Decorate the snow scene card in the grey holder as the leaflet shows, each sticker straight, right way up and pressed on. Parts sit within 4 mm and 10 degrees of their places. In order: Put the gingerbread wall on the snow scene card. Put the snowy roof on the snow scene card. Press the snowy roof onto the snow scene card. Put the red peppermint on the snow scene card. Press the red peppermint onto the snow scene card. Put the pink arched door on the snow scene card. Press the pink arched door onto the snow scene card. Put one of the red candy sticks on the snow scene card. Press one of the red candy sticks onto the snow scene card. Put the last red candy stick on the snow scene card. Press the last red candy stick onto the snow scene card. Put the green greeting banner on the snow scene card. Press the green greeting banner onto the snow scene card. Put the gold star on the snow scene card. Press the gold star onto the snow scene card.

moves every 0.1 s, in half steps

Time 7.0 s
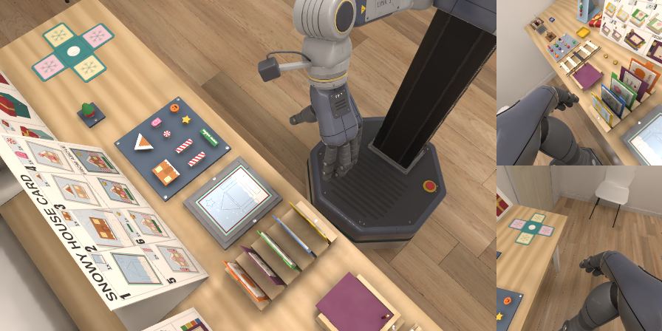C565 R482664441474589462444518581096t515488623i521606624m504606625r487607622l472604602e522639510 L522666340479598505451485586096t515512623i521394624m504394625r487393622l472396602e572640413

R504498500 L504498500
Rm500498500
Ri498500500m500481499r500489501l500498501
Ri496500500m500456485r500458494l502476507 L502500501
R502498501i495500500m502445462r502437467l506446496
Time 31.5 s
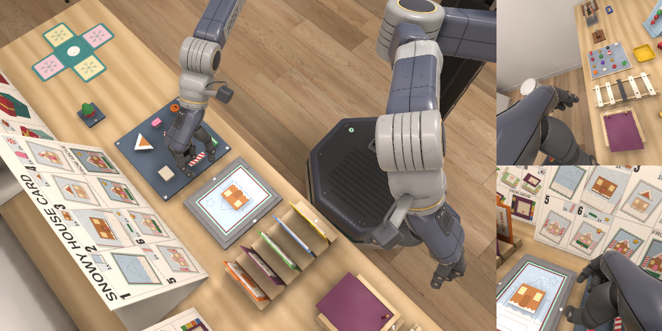C565 R469711353531589466426500433024t515521625i515575626m506544575r490540567l479539560e493667465 L552661289479598494416484551096t515512623i521394624m504394625r487393622l472396602e561635377

R579520461476500479500i500498500e523554496
R563524467480500481500t501505499i501493499m500500498r500500498l500500499e524552495
R547526476484500485500t501502499i500497499m500500499r500500499l500500499e524544495
R529518488490500492500t500501500i499500500l501500500e515526495
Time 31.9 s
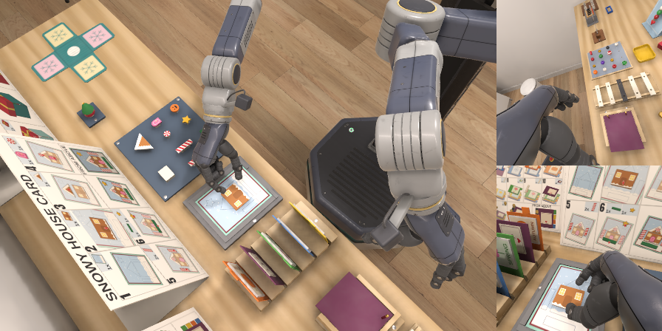C565 R483716345542578453426500433017t515524624i516569625m506544573r490540565l479539559e498678464 L552661289479598494416484551096t515512623i521394624m504394625r487393622l472396602e561635377

Rm500500501r500500501l500500501
hold
hold
R502510490
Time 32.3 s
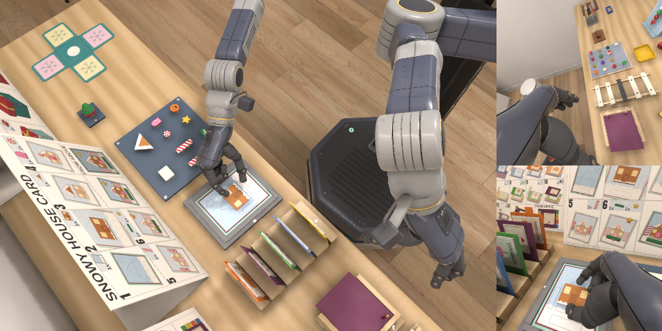C565 R484717345543577452426500433020t515523624i515571625m506544574r490540566l478539560e499679464 L552661290479598494416484551096t515512623i521394624m504394625r487393622l472396602e561635377

R501522481
R502524484
R502518494
R503510499
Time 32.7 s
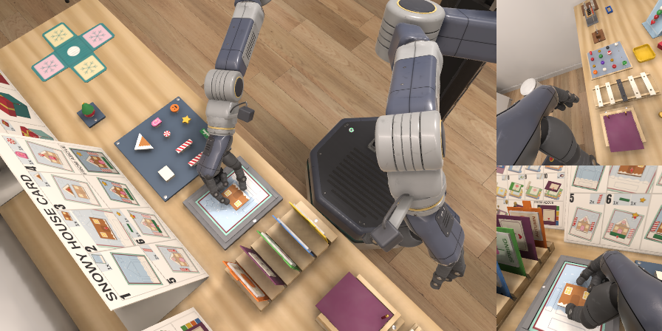C565 R484722342543577452426500433020t515523625i515571625m506544574r490540566l478539560e499681461 L552661289479598495416484551096t515512623i521394624m504394625r487393622l472396602e561635377

R502504501
hold
hold
Rt500505500i500495500
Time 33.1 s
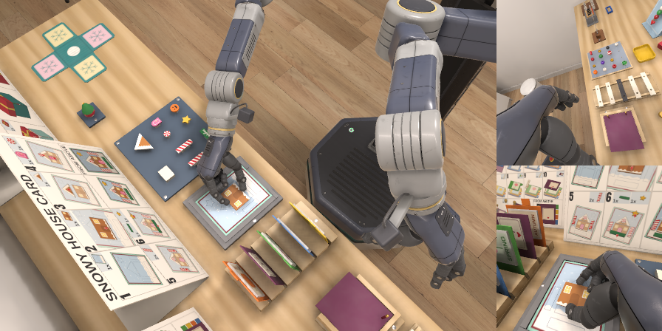C565 R484723342543577452426500433020t515523624i515571625m506544574r490540566l478539560e499681461 L552661290479598494416484551096t515512623i521394624m504394625r487393622l472396602e561635377

Rt500506500
Ri500494500
Rt500505500i501494500
Rt499500500i500498500
Rt500505499i501494499m500500499r500500499l501500499
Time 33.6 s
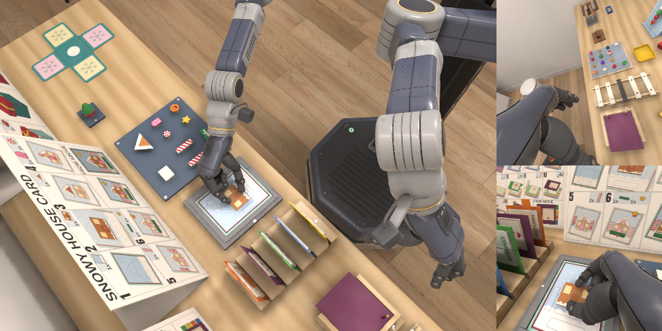C565 R484722342543577452426500433013t515527625i515567626m506544574r490540566l478539560e499681461 L552661290479598494416484551096t515512623i521394624m504394625r487393622l472396602e561635377

Rt500509497i501490497m500500497r500500497l501500497
Rt500510497i501489497
Rt500507498i501493498m500500497r500500497l501500497
R504500502t500506498i501494498m500500497r500500497l500500498
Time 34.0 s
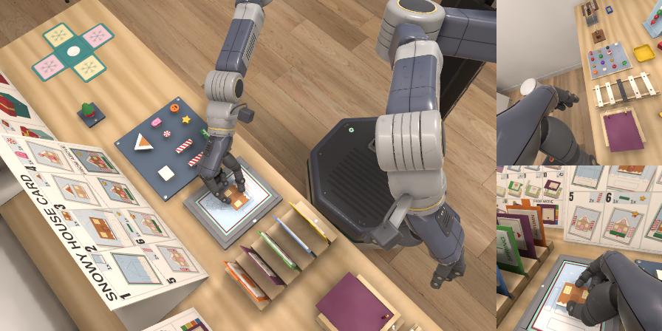C565 R484722342543577452426500433013t515527625i515566626m507544571r490540563l479539557e499681461 L552661289479598495416484551096t515512623i521394624m504394625r487393622l472396602e561635377

R506500502t500506499m500500497r500500497l500500498
R509500504m500500497l500501498
R510500506r500501498
R510500506t500506498i501491498m500500498l500501499
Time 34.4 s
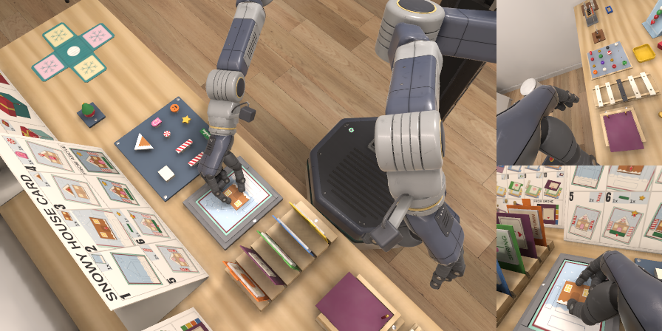C565 R484722343543576452425500433012t516530624i515570626m507544568r490540560l479540554e500682462 L552661289479598495416484551096t515512623i521394624m504394625r487393622l472396602e561635377

R510500506i501489498m500501498r500501498l500501499
R512500507t500506498i501487497m500501498l500501498
R512500507t500506499i501485497m500500497r500501498
R513500505t501507499i502483496m500500497r500501498l500501498
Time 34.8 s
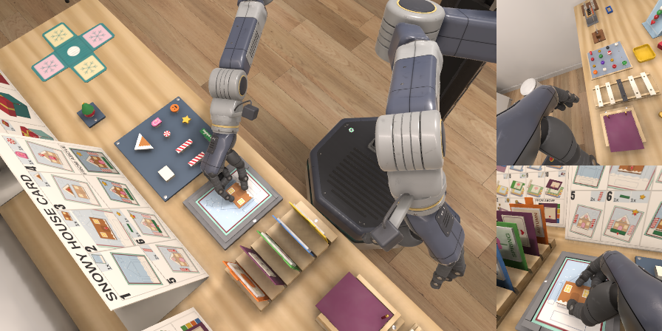C565 R486722344543577452426500433013t516528624i515567626m507544564r490541558l478541552e501682463 L552661290479598494416484551096t515512623i521394624m504394625r487393622l472396602e561635377

R507498503t500511497
Rt500508498i501491498r499501498
Rt500505499i501494499m500500501r499501500
Ri501493498m500500502r500500501l501499501
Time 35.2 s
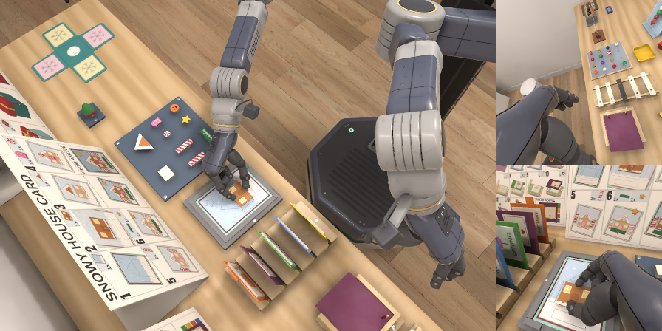C565 R486722344543577452426500433013t516528624i515567626m507545563r490542556l478542551e501682463 L552661290479598494416484551096t515512623i521394624m504394625r487393622l472396602e561635377

R502500501
Rm500500502r500500502l501499502
Ri500494499r500500501
R502498501500498500500m500500502r500500501
R502498501500496500500
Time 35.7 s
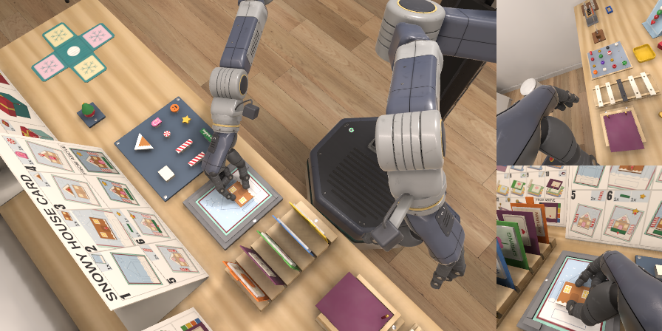C565 R486722344543577452426500433013t516527625i515567626m507544566r490542559l479541553e501682463 L552661290479598494416484551096t515512623i521394624m504394625r487393622l472396602e561635377

Rt499503499i500496499m500500502r500500502l500500502
Rt499500499i500500499m500500502r500499505
Rt499497500i500502500m500498505r500500504l501497504
Ri500503500r499500503l501498503
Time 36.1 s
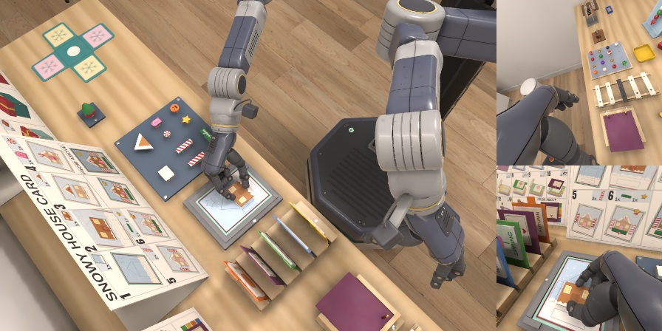C565 R486722344544577453427500432014t515527624i515567625m507544569r490541563l479540556e500682463 L552661289479598494416484551096t515512623i521394624m504394625r487393622l472396602e561635377

Rt500497500m500499504r500500502l500499503
hold
R502490501t500498500m499501502e494490500
R501482498t500499500r500499501l500500501
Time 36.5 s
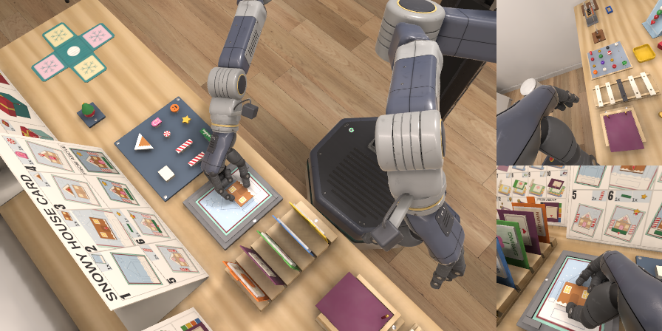C565 R486722344544577453427500432017t515524624i515570626m507543573r490541565l479539559e500681463 L552661289479598494416484551096t515512623i521394624m504394625r487393622l472396602e561635377

R485486483
R473494470
R481504477
R494510493
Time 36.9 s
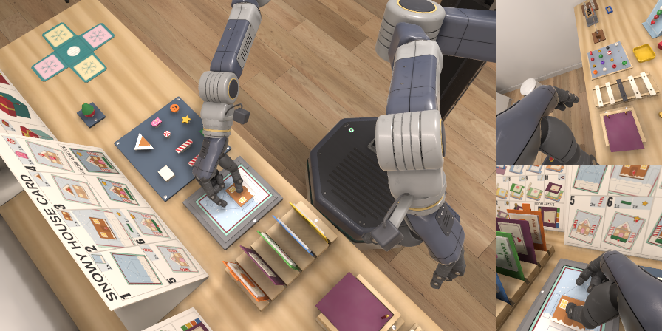C565 R482721340544577453427500432018t515524624i515570626m506543573r490540566l478539559e498679459 L552661289479598495416484551096t515512623i521394624m504394625r487393622l472396602e561635377

R502510501
R504510502
hold
R504506500t499500500
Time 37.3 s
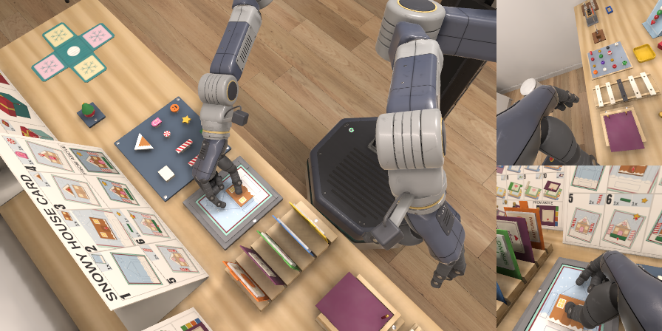C565 R481722340544576453427500432017t517524624i515570626m506543573r490540566l478539559e498680458 L552661290479597494416484551096t515512623i521394624m504394625r487393622l472396602e561635377

Rt498500500
Rt497500501
hold
R504502500t496500500
R504496500t495500500
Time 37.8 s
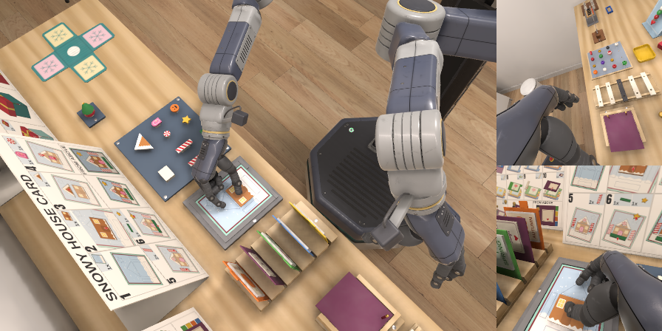C565 R481722340544576453427500432017t518524625i515570626m506543573r490540566l478539559e498680458 L552661290479598494416484551096t515512623i521394624m504394625r487393622l472396602e561635377

R505490498
R504482500t496500500e492488499
R498476506t499500500
R483476515t502500500
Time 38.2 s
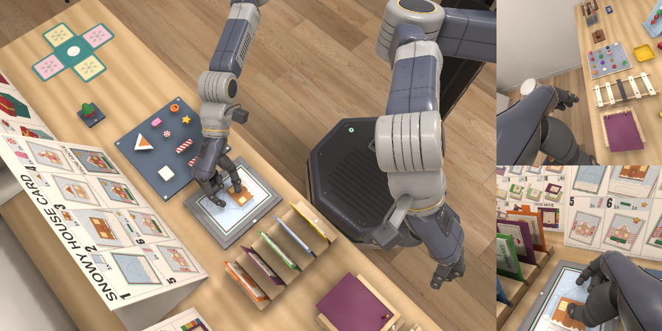C565 R481719340544577453427500432017t513524625i515570626m506543573r490540566l478539559e497678459 L552661289479598495416484551096t515512623i521394624m504394625r487393622l472396602e561635377

R473480519
R468490521
R474496517
R490498509
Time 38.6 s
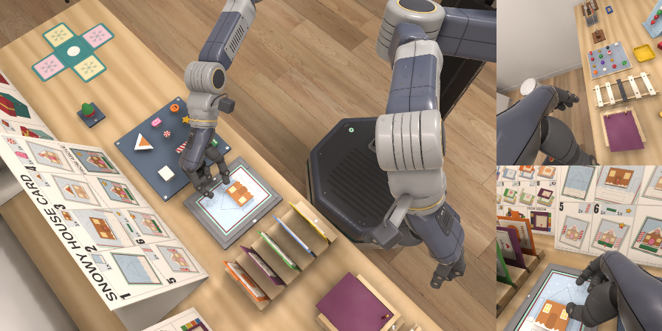C565 R474717344544577453427500432017t515524625i515570626m506543573r490540566l478539559e497678461 L552661290479598494416484551096t515512623i521394624m504394625r487393622l472396602e561635377

hold
hold
Rt501499500i500501500
Rt500492501i499509501
Rt500480501i499522501
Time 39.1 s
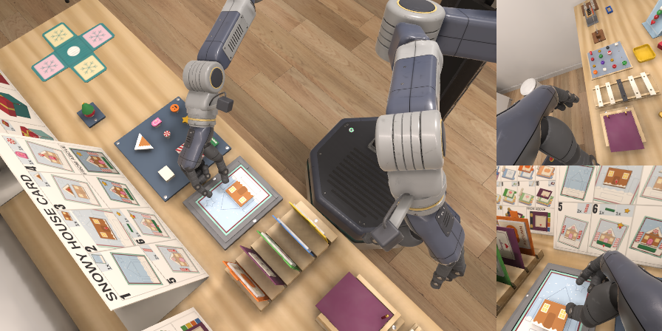C565 R474717345544576453427500432018t515524625i515571626m506543574r490540566l478539559e497678461 L552661289479598494416484551096t515512623i521394624m504394625r487393622l472396602e561635377

Rt500470499i500529499m500500501
Rt501472497i501525497
Rt500482497
hold
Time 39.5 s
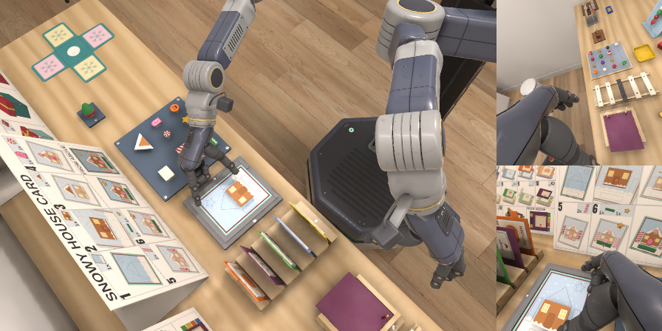C565 R474717345544576453427500432068t515491624i515604624m506543574r490540566l478539559e497678461 L552661289479598494416484551096t515512623i521394624m504394625r487393622l472396602e561635377

hold
hold
R493490508506500507500t500504501i500499500
R479480515513500512500t500515501i499491501e478462500
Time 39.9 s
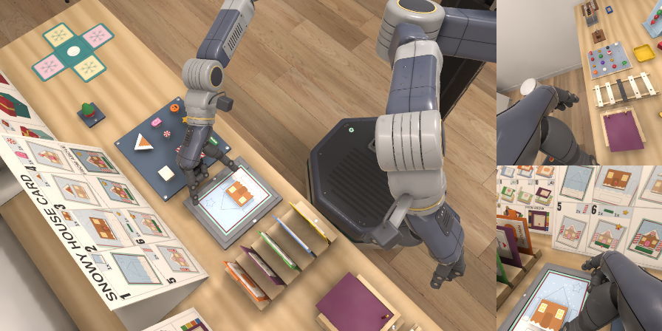C565 R472716346541579455427500432068t515490623i515604624m506543575r490540566l478539559e497676461 L552661289479598494416484551096t515512623i521394624m504394625r487393622l472396602e561635377

R466476525516500515500t501516499i500485500
R457480532517500516500t500513496i500485496
R451484536516500515500t500510490i500486488
R451490536516500515500t501511485i501488484
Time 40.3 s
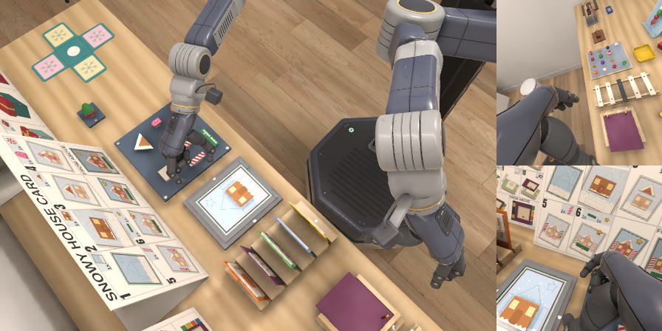C565 R463713352533587464427500432042t515507620i515585620m506543575r490540566l478539559e493668463 L552661290479598494416484551096t515512623i521394624m504394625r487393622l472396602e561635377

R451494536516502515500t501511487i501490488e487468499
R452494534516502515500t500503497i500500499e487466499
R451498536516500515500t499503499i500498500m500500498r500500499l501501499
R452502534516500515500t500502498i500498498m500501500r500500501l501500500
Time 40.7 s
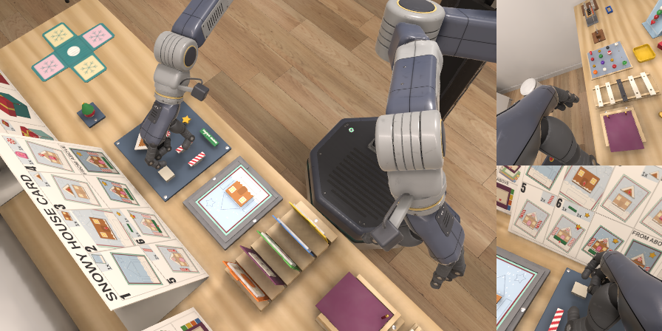C565 R450713361522595476426500432029t516517610i516577610m506543574r490540565l479539559e491662464 L552661289479598495416484551096t515512623i521394624m504394625r487393622l472396602e561635377

R450502534516500515500t500502496i500497496r500500501
R452506534518500514500t501502497m500500501r500500501l500500501
R452510534517500516500i500499499e493482491
R452512534516500515500t500503500i500496500m500499499r500500499l500500499e493482491
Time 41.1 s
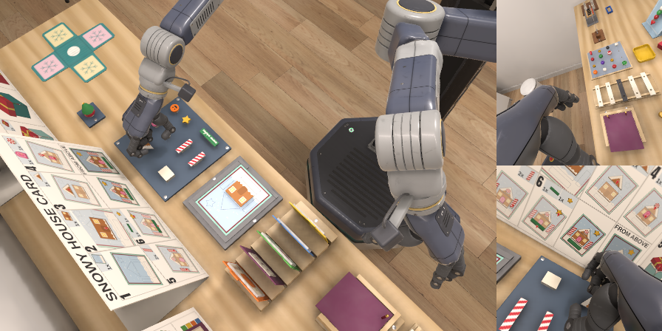C565 R440714368513598487426500432025t516519606i516575607m506544574r490540566l479539560e489659463 L552661289479598494416484551096t515512623i521394624m504394625r487393622l472396602e561635377

R457514532516500515500t500499500i500499500m501500500r500500499l500500499
R461516527516502515500t500502500i500498500m500500499
R469518522512502513500t500499500m500501500l500500501
R478518517509500510500t500502500i500497500m500500499r500500499l500500499
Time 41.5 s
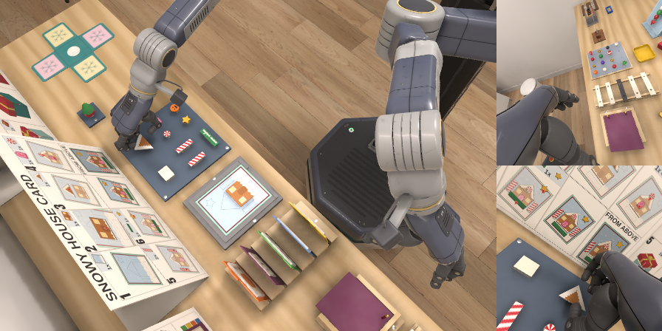C565 R429719375502600498426500433023t516520606i517572607m506544574r490540565l479539559e489657461 L552661289479598494416484551096t515512623i521394624m504394625r487393622l472396602e561635377

R489512511507500505500t500500501i500501500m500500501r500500501l500500501
hold
hold
hold
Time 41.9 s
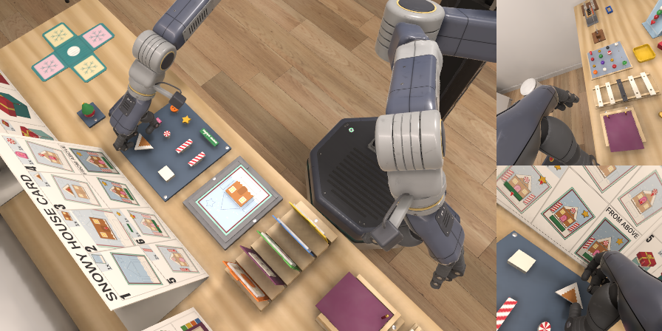C565 R428720376500600500426501433023t516520607i517573607m506544574r490540566l478539560e489657460 L552661289479598494416484551096t515512623i521394624m504394625r487393622l472396602e561635377

R500510496499500502500t500500499
R495522491
R497524492
R502518496
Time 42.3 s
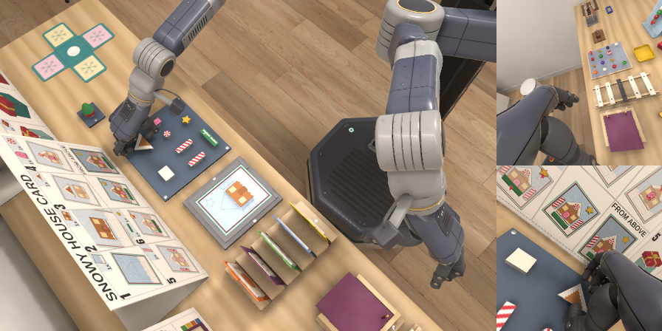C565 R427724375500600500426500433023t516521606i517573607m506544575r490540566l478539560e489660458 L552661289479598494416484551096t515512623i521394624m504394625r487393622l472396602e561635377

R503510499
R504504502
R504500502
hold
Rt500504500i500496500
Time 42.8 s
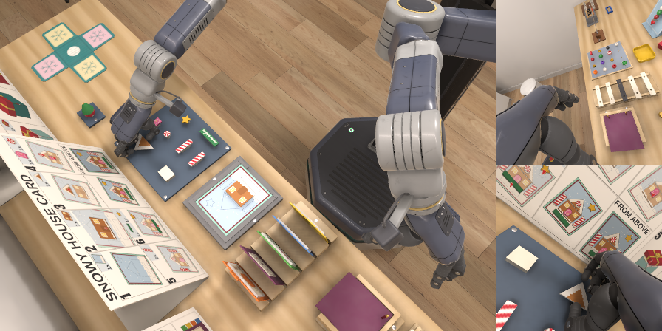C565 R427726375500600500426500433023t516521606i517573607m506544575r490540566l478539560e489661458 L552661290479598494416484551096t515512623i521394624m504394625r487393622l472396602e561635377

Rt501505500
Ri501496500
Rt500498500i500496500
Rt500498500i500500501
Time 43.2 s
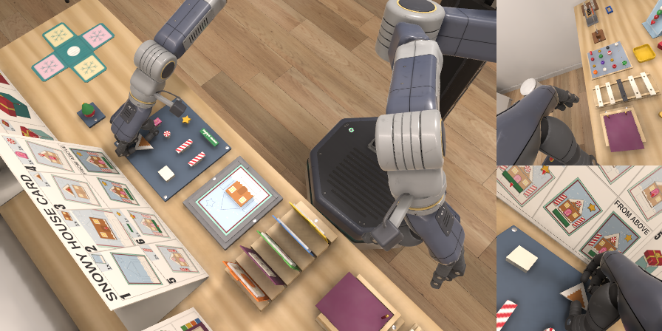C565 R427726375500600500426500433019t517523606i517569608m506544575r490540566l478539560e489661458 L552661290479598494416484551096t515512623i521394624m504394625r487393622l472396602e561635377

R503498499t500501499i500498499m500500498r500500499l500500499
Ri500498499m500500497r500500497l501500497
R504492502t500503500i500497499m500500497
R504486500m500500497r500500497
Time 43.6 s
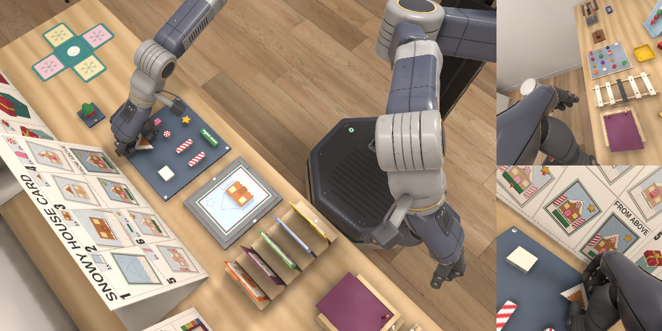C565 R427725375500600500426500433018t517523607i517569608m506544572r490540564l479539557e489660458 L552661290479598494416484551096t515512623i521394624m504394625r487393622l472396602e561635377

R515484491t500503499m500500497r500500497l500500497e496486498
R531484478i500496499m500500497
R555482460m500500497r500500497l500501498
R578484445
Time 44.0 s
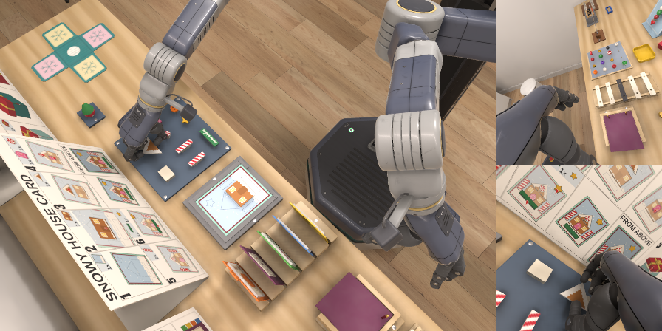C565 R435722369500600500426500433018t517523607i517569608m506544568r490540560l479540555e488658458 L552661290479598494416484551096t515512623i521394624m504394625r487393622l472396602e561635377

R588486438e495490476
R588490437m500500499r499501499l500501499e494492467
R588494438e495500459
R588498438e497504454
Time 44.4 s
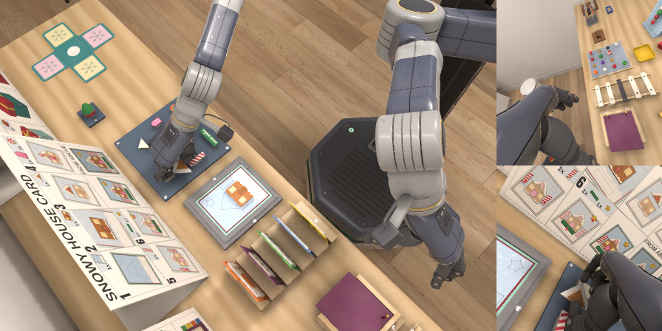C565 R454721355500600500426500433018t517523607i517569608m506544567r490541559l478541554e487657451 L552661289479598494416484551096t515512623i521394624m504394625r487393622l472396602e561635377

R588500438e500506448
R586504438e503508441
R582508442e505510439
R573510448e507512445
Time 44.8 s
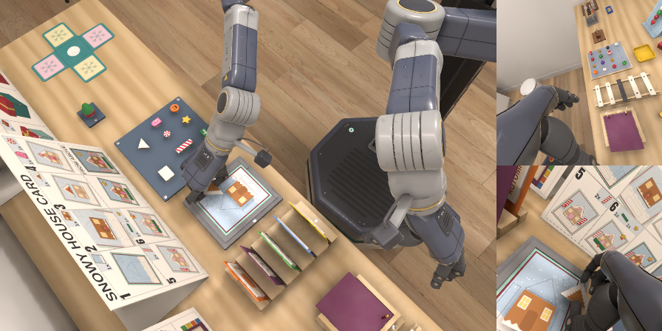C565 R472722342500600500426500433018t517523607i517569608m506544567r490541559l478541554e487658440 L552661289479598494416484551096t515512623i521394624m504394625r487393622l472396602e561635377

R560510459e508512454
R542510470e508510464
R524506484500502500500
hold
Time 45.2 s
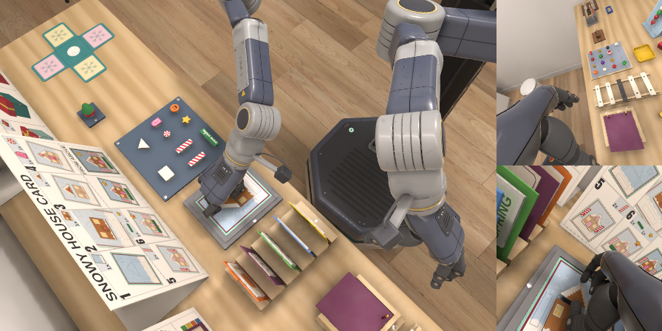C565 R479724336500600500425500434018t517523607i517569608m506544567r490541559l478541554e489660432 L552661289479598494416484551096t515512623i521394624m504394625r487393622l472396602e561635377

R504500502
hold
Rt500504499i501495498r500501500
R502502501500498500500t500506498i501493497m500501498r500501499l500500499
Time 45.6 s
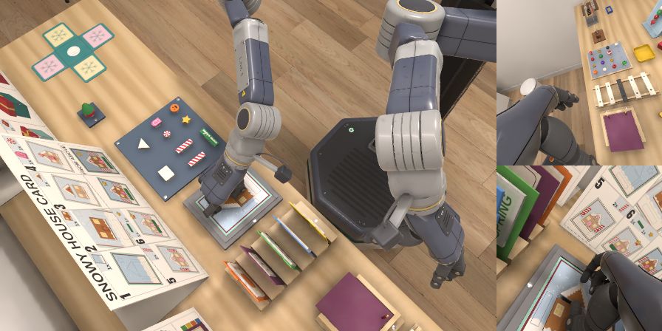C565 R479724336500600500425500434018t517523607i517569608m506544566r490541559l478541554e489660432 L552661290479598494416484551096t515512623i521394624m504394625r487393622l472396602e561635377

R501506503r500501498l500501498
R501508503i501492497m500501498
R502508501t500505498i501494498
R501504498t500502499i500498499r500500501l500499501
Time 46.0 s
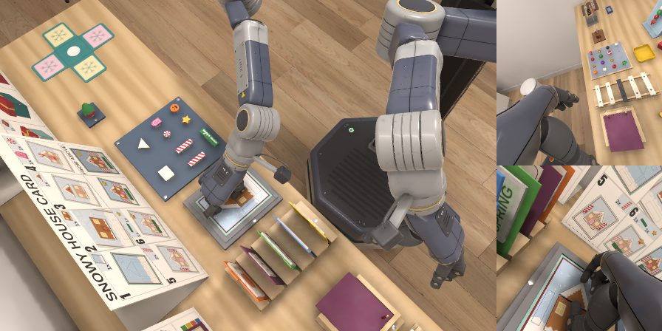C565 R479726337500600500426500433019t517523607i517569608m506545564r490542557l478542552e489661432 L552661289479598494416484551096t515512623i521394624m504394625r487393622l472396602e561635377

Rt500499500i500501500m500499501
R502496501t500497500i500502500
R500492500i500503500
R491490494t500499500m500500503r500500502l501500502
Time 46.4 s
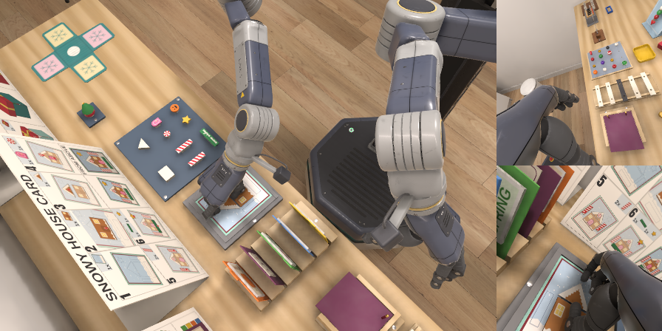C565 R479726336500600500426500433021t516521607i517571608m506544565r490542558l478541553e489661432 L552661289479598495416484551096t515512623i521394624m504394625r487393622l472396602e561635377

R484492487m500500506r500499505
R489500491m500500506l501498503
R497508497m500500505r500499504l501498503
R502512501m500500503r500499503l500499504
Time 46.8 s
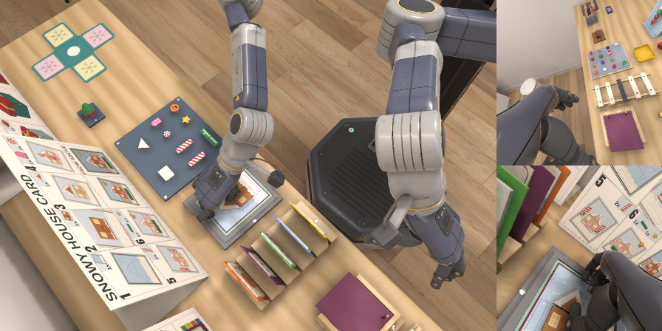C565 R476726335500600500426500433022t517521607i517573608m506544572r490541564l479539557e490661431 L552661289479598495416484551096t515512623i521394624m504394625r487393622l472396602e561635377

R502510501m500500502r500500502
Rr500500502l500500502
R502506501m500500501r500500501
hold
hold
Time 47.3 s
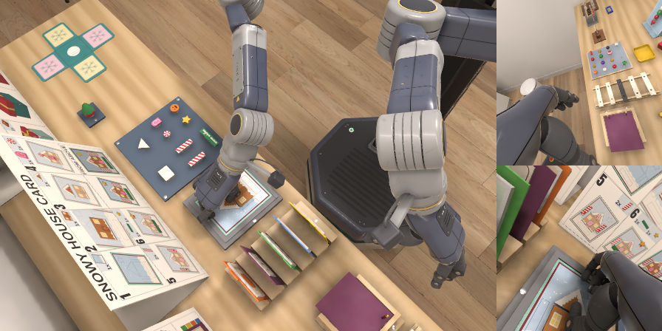C565 R476727335500600500426500433022t516522606i517573608m506544574r490540566l478539559e490662431 L552661290478598494416484551096t515512623i521394624m504394625r487393622l472396602e561635377

R502500501
R502492501e497490497
R502484501
R502476505t500504500i500496500
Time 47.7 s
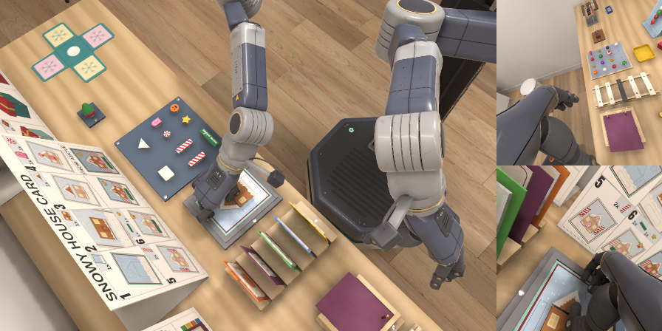C565 R476725335500600500426500433022t516521606i517573608m506544574r490540566l478539559e489660431 L552661289479598495416484551096t515512623i521394624m504394625r487393622l472396602e561635377

R492470519494512500500t501505500i501495500
R481470537486524497500i501495500
R465472559485530494500i500495500e494504562
R457474573485532494500t500501500e497504572
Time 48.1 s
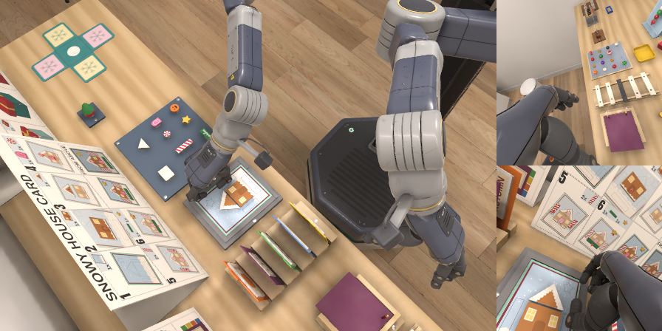C565 R470719344502600491415497448013t517526607i517566608m506544574r490540566l478539559e488660440 L552661289479598495416484551096t515512623i521394624m504394625r487393622l472396602e561635377

R453478578485532494500t500502500i500498500e501508576
R452486580485530494500t500503500e508512577
R452490580487530495500t500500499i501497499e514514572
R453494578487530495500t500501500i500499500e518516568
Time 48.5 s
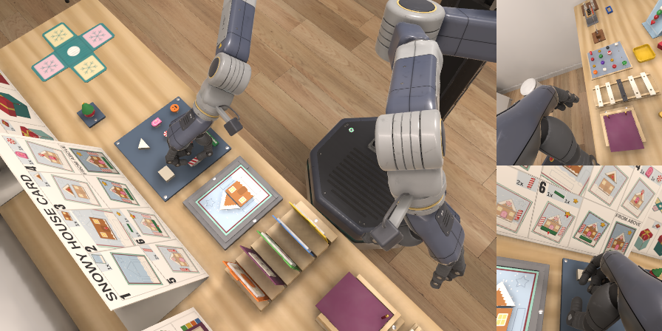C565 R461716359503598480406496467011t517529606i518565608m506544574r490540566l478539559e490663457 L552661290479598494416484551096t515512623i521394624m504394625r487393622l472396602e561635377

R453500578487530495500t500501499i500498499e521518565
R453504578484530496500t500501500i499501500e525518562
R457510573484532496500i500501500
R462514567487530495500
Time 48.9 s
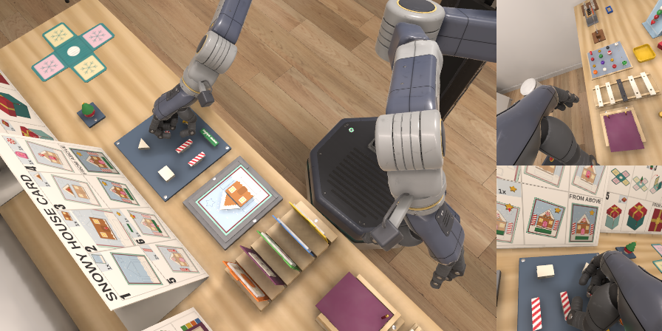C565 R449718377500595467400498493010t517529606i518564608m506544574r490540566l478539559e495667471 L552661290479598494416484551096t515512623i521394624m504394625r487393622l472396602e561635377

R470516553489526495500
R478518539491520496500
R489512521
R500504506500504500500
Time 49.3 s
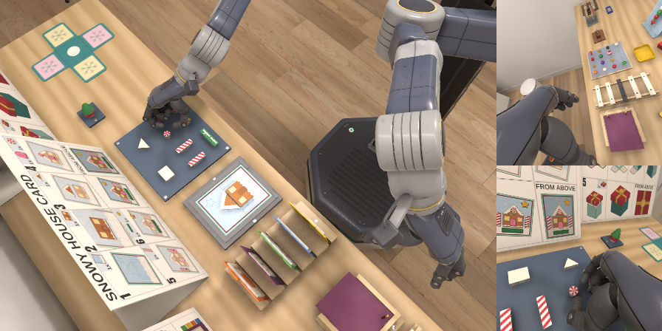C565 R444721384499593462400500504010t517529606i518564608m506544574r490540566l478539559e500672476 L552661290479598495416484551096t515512623i521394624m504394625r487393622l472396602e561635377

hold
hold
R496506494e493496491
R489516489e492500484
